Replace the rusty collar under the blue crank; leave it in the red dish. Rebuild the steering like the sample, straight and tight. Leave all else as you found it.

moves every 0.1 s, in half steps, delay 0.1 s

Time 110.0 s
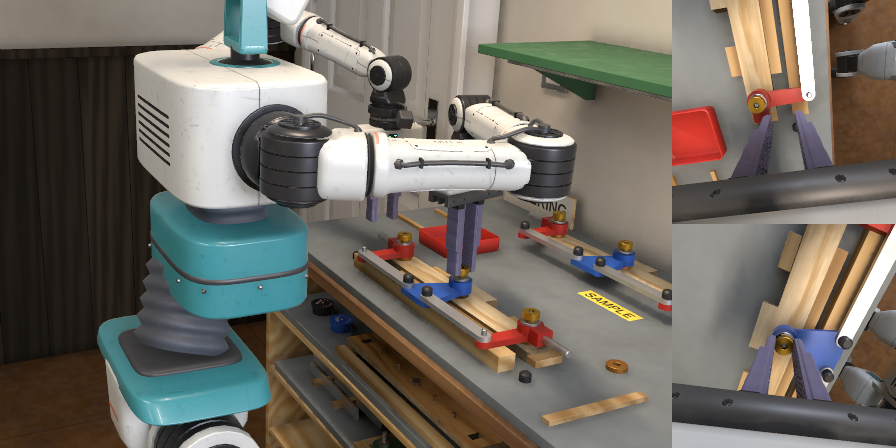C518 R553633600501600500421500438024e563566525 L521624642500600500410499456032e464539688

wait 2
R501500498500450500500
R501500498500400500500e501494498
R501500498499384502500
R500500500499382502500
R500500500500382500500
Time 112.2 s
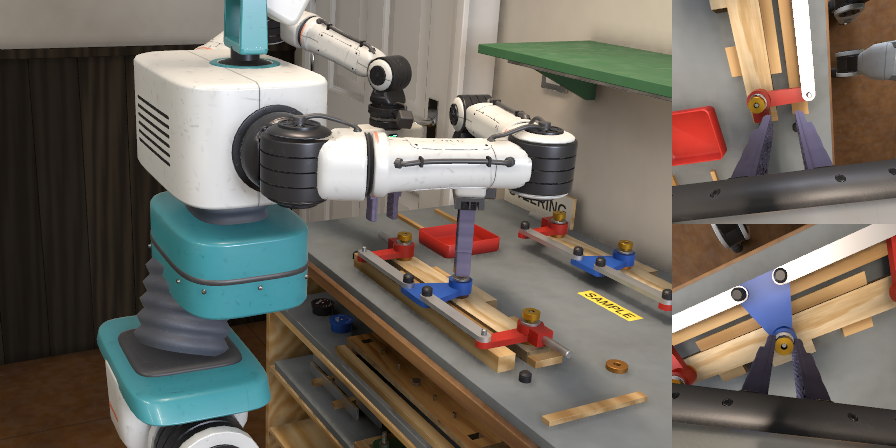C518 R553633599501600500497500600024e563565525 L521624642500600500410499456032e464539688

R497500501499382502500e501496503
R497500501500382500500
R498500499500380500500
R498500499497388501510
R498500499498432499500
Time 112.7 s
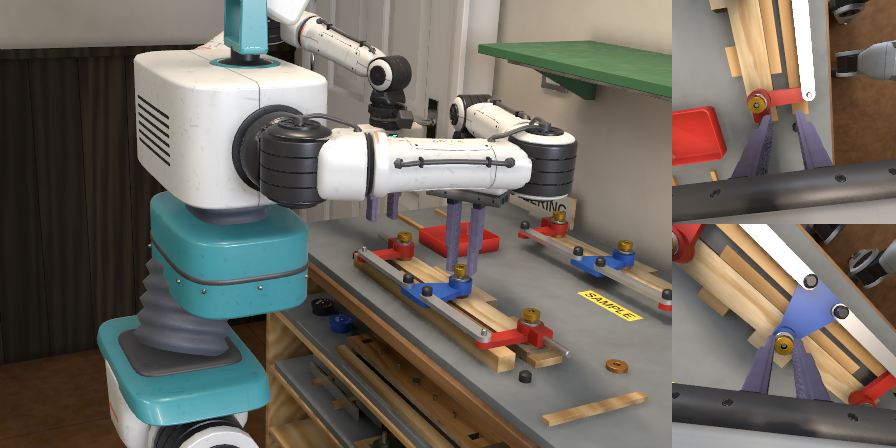C518 R553633600500600501409500541024e563566525 L521624642500600500410499456032e464539688

R498500499500476500500
hold
hold
hold
R500500500500552500500e501494498
R500500500500600500500
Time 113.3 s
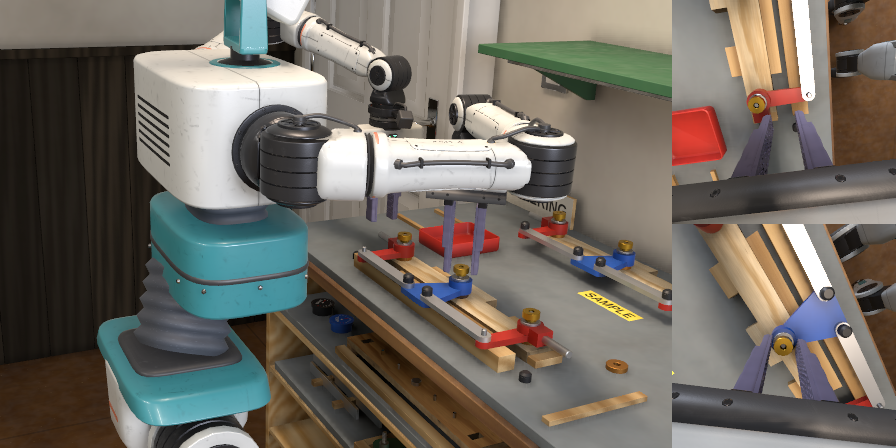C518 R553633599500600500402500522034e563566525 L521624642500600500410499456032e464539688

R500500500500616500500
R500500500500618500500e502498501
R500500500500620500500
R500500500500618500500
R500500500500618500500
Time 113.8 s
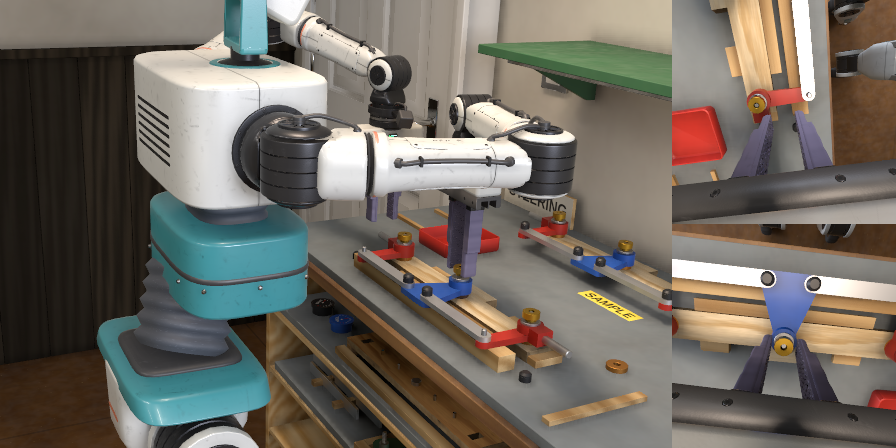C518 R553632599500600500470500595034e563566525 L521624642500600500410499456032e464539688

R502500501500618500500e501496498
R500500500500618500500
R500500500500618500500
R500500500500618500500
R500500500500618500500e501494503
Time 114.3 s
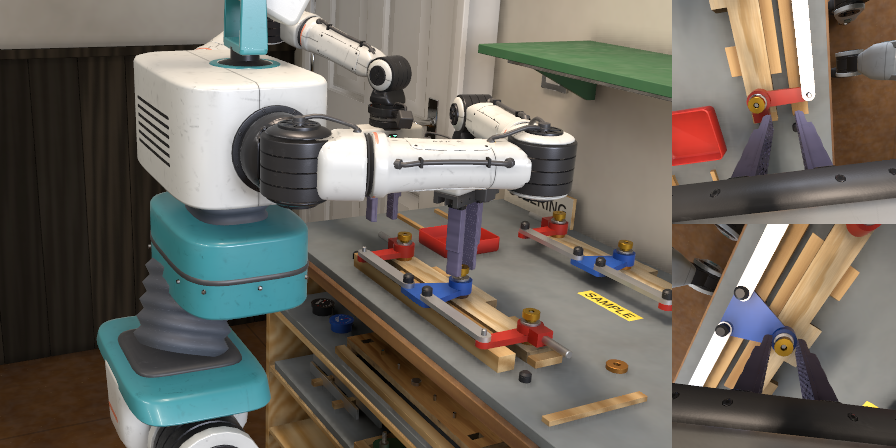C518 R553633599500600500573500568034e563566525 L521624642500600500410499456032e464539688

R500500500498618499500
R500500500500618500500
R500500500500620500500
R501500498500620500500e502496501
R500500500500618500500
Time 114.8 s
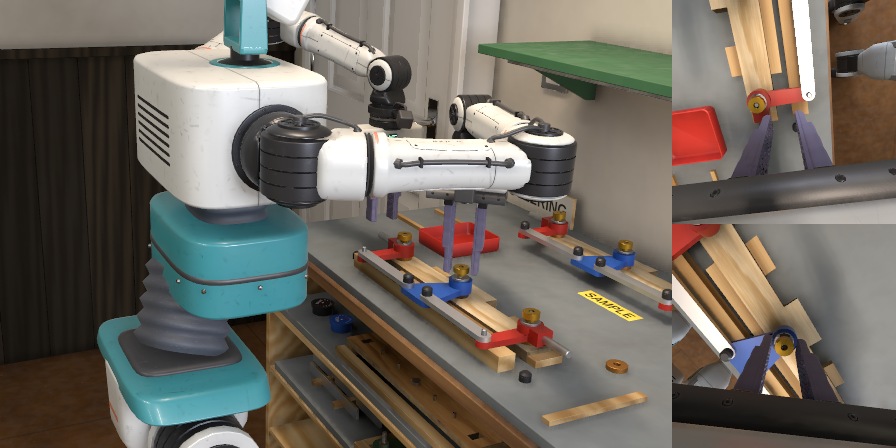C518 R553633599500600500593500463034e563566525 L521624642500600500410499456032e464539688

R500500500500618500500
R500500500500618500500
R500500500501618498500e501498498
R500500500501618498500
R500500500500618500500
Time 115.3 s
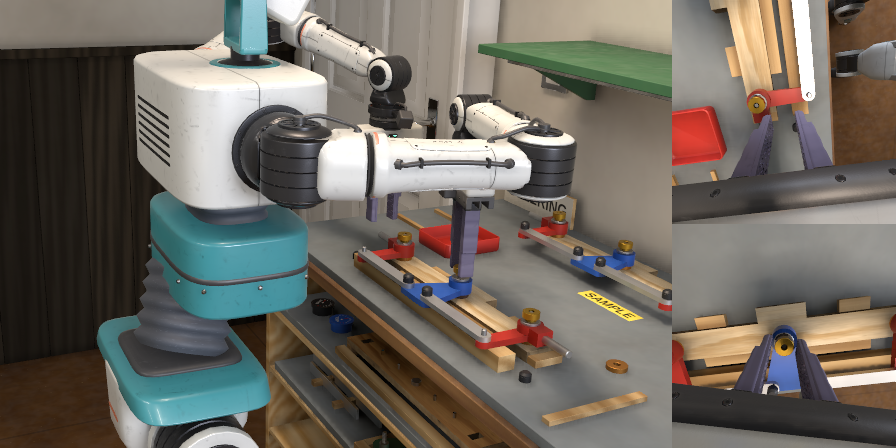C518 R553633599500600500507500400034e563566525 L521624642500600500410499456032e464539688

R500500500502618501500e500502500
R500500500500610500466
R500500500500568500500
R500500500500524500500
hold
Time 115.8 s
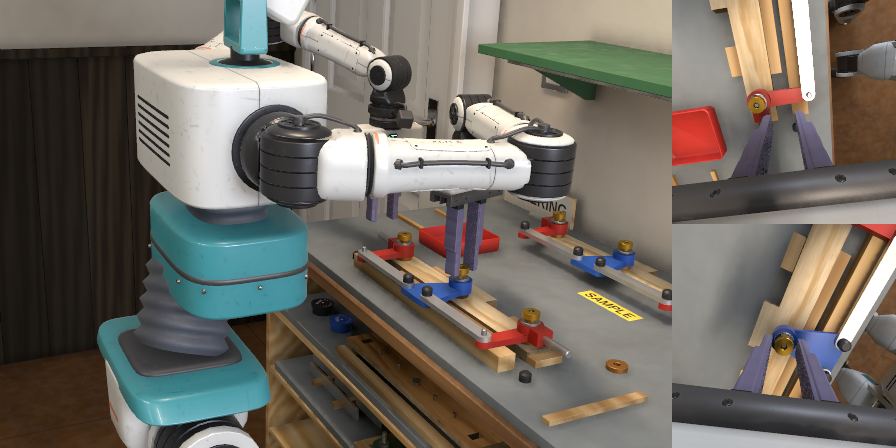C518 R553633599500600500422500437034e563566525 L521624642500600500410499456032e464539688

hold
hold
hold
hold
R500500500500450500500
R500500500500400500500e501494498
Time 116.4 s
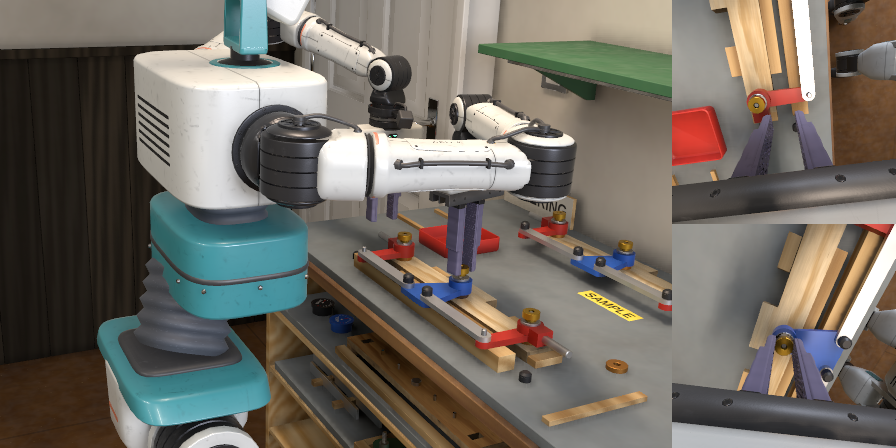C518 R553633599500600500424500435024e563566525 L521624642500600500410499456032e464539688

R500500500500384500500
R500500500500382500500
R500500500500382500500
R500500500500382500500e501494498
R500500500500382500500
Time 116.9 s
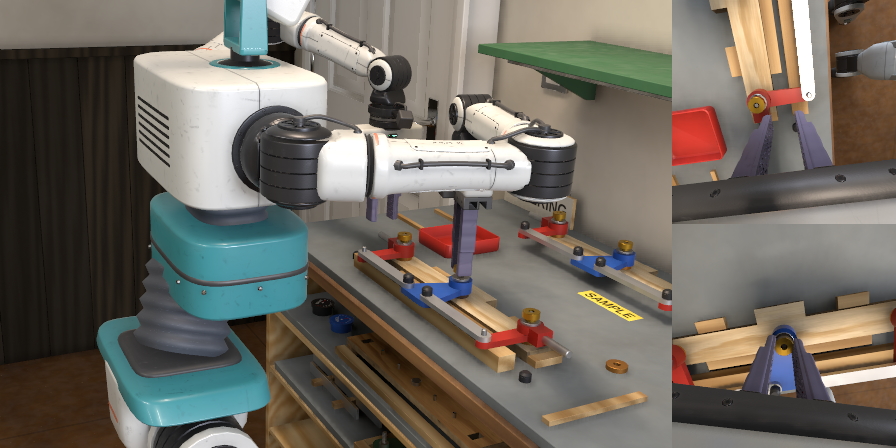C518 R553632599500600500524500403024e563566525 L521624642500600500410499456032e464539688

R500500500500380500500
R500500500499380502500
R500500500498382499500e501496503
R499500502500382500500
R499500502500382500500
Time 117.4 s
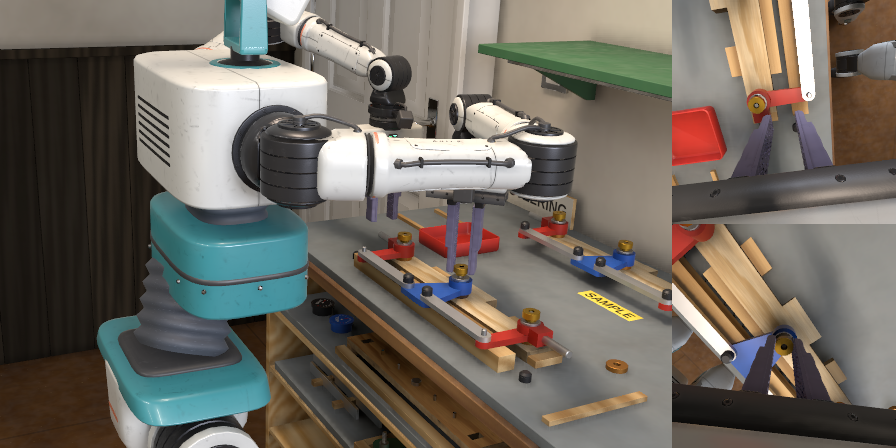C518 R553632599500600500598500480024e563566525 L521624642500600500410499456032e464539688

R499500502500382500500
R499500502500382500500e501496503
R499500502500380500500
R499500502500380500500
R499500502500382500500e501498503
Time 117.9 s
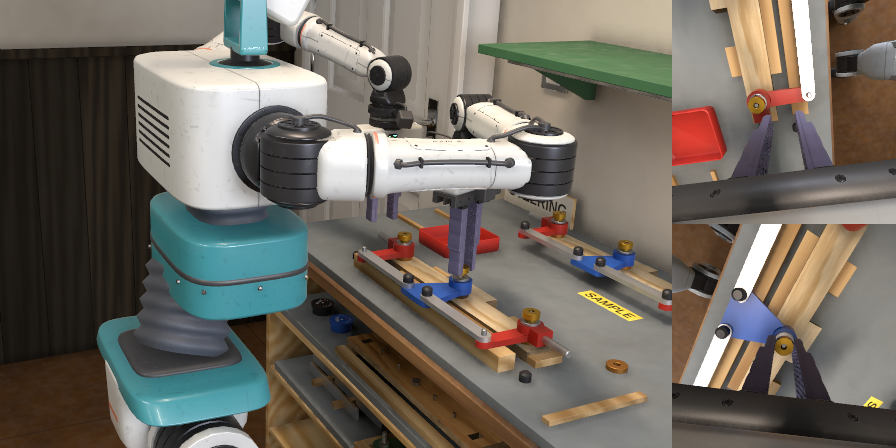C518 R553632599500600500560500580024e563566525 L521624642500600500410499456032e464539688

R499500502500382500500
R499500502500382500500
R497500501500382500500
R497500501500382500500e501496503
R498500499500380500500
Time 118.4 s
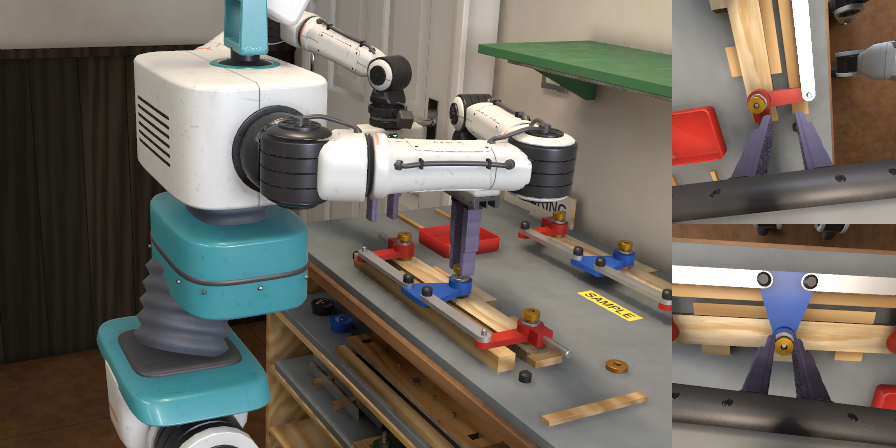C518 R553632599500600501454500589024e563566525 L521624642500600500410499456032e464539688

R498500499500380500500
R498500499498390499510
R500500500498432499500
R500500500500476500500e501494503
hold
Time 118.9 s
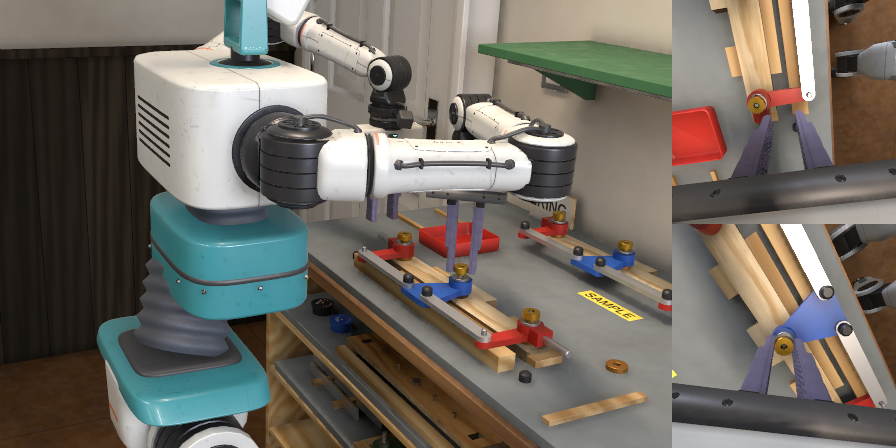C518 R553632599500600500403500522034e563566525 L521624642500600500410499456032e464539688

hold
hold
R500500500500550500500
R500500500500600500500
R500500500500616500500e501498503
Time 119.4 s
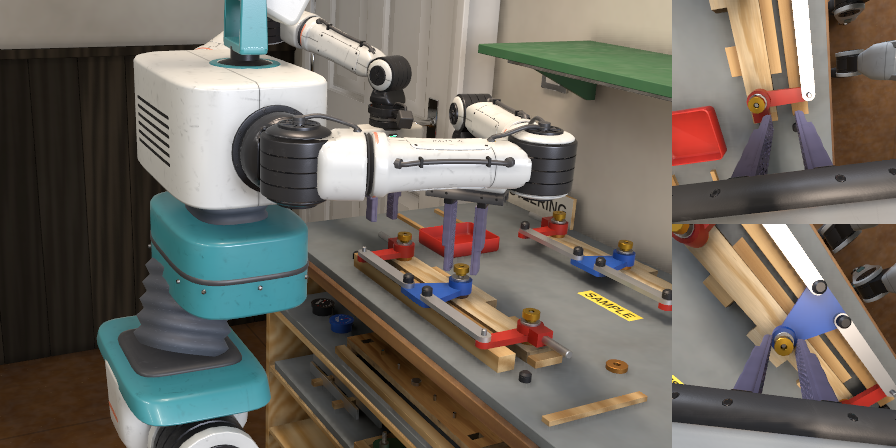C518 R553632599500600500411500546034e563566525 L521624642500600500410499456032e464539688

R500500500500618500500
R500498500500620500500
R500500500500618500500e502498501
R500500500500618500500
R500500500500618500500
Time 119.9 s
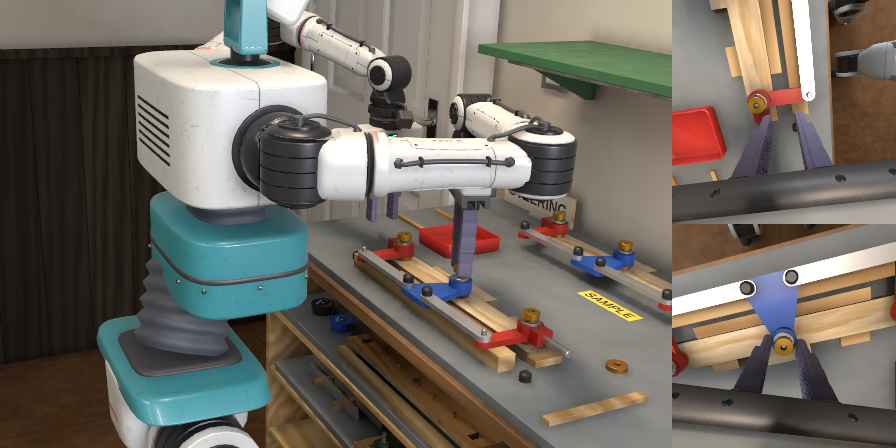C518 R553632599500600500503500600034e563566525 L521624642500600500410499456032e464539688

R500500500500618500500e502498501
R500500500500618500500
R500500500500618500500
R500500500500618500500
R500500500500618500500e501496498
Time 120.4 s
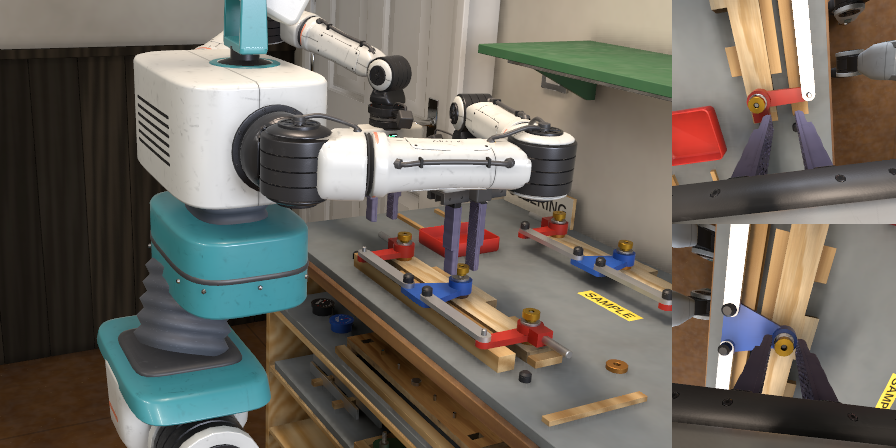C518 R553632600500600500591500541034e563566525 L521624642500600500410499456032e464539688

R500500500500618500500
R500500500500620500500
R500500500500620500500
R500500500500618500500e501496498
R500500500500618500500
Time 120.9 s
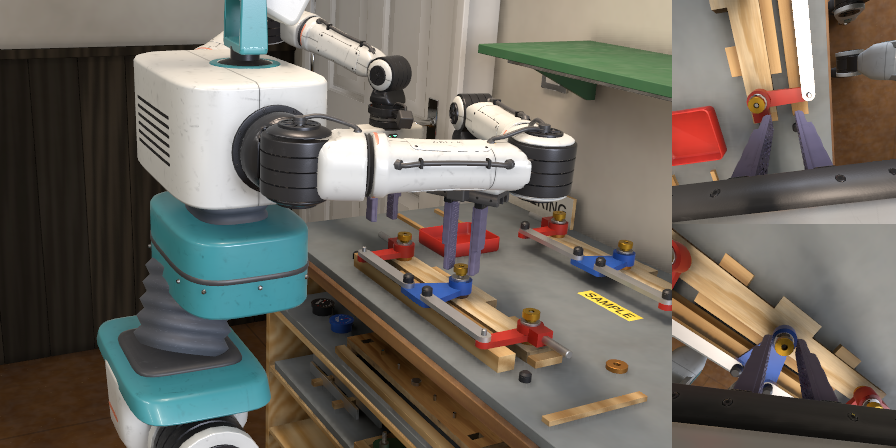C518 R553632600500600500576500435034e563566525 L521624642500600500410499456032e464539688

R500500500500618500500
R500500500500618500500
R500500500500618500500e501496498
R500500500500618500500
R500500500500618500500
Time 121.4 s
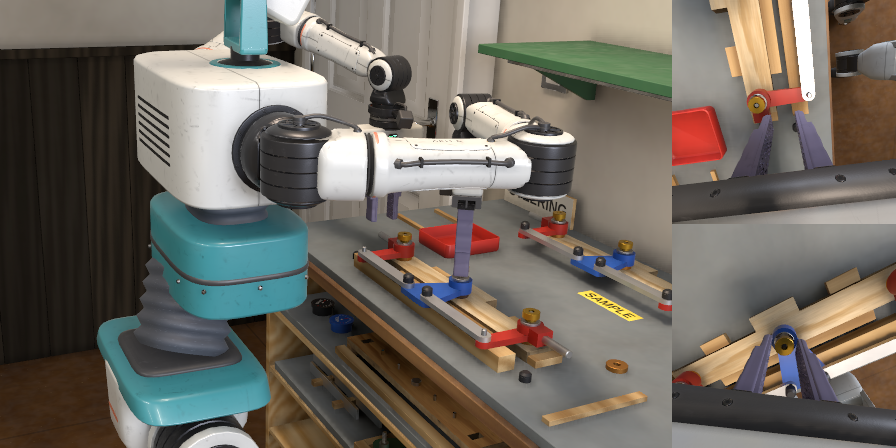C518 R553632599500600500474500403034e563566525 L521624642500600500410499456032e464539688

R500500500500610500466
R500500500501568498500
R500500500501524498500e501494498
hold
hold
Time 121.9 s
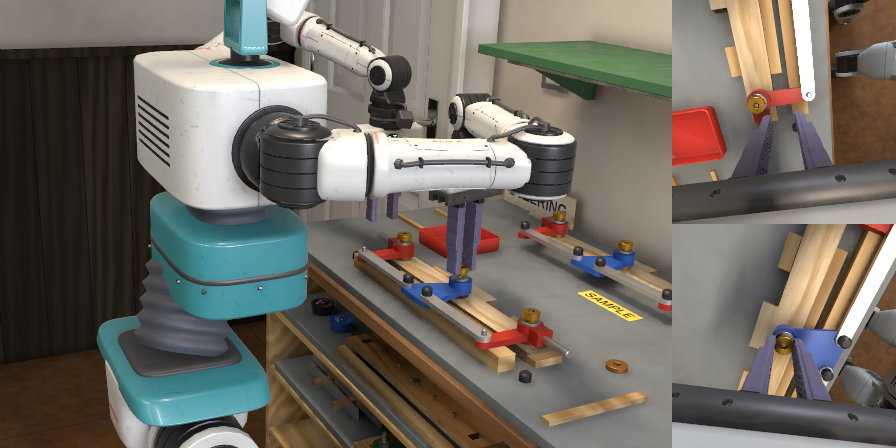C518 R553632600501600500421501439024e563566525 L521624642500600500410499456032e464539688

hold
R500500500500452500500
R500500500500404500500
R500500500499388502500
R500500500499388502500e502494501
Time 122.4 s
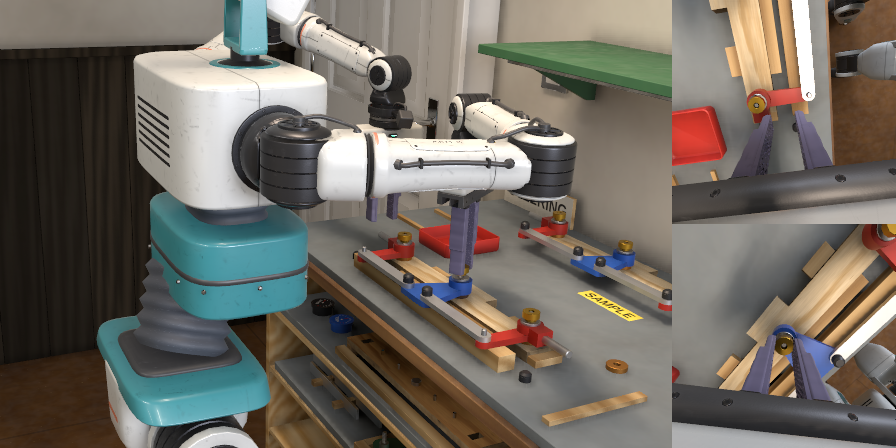C518 R553632599500600500457501410024e563566525 L521624642500600500410499456032e464539688

R500500500500388500500
R500498500500388500500
R500498500500388500500
R502498501498388499500e501496503
R502498501498388499500
